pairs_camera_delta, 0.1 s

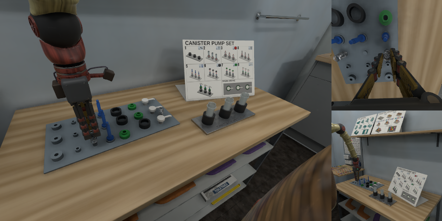R -229 58 457, -5 81 58, 49 53 -70, 20. Base. Camera 397, 6 -82 -57

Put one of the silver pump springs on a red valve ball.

position x=+4 y=-35 z=-25 grip=-2 | base forward=+0 left=+0 turn_left=+0.0
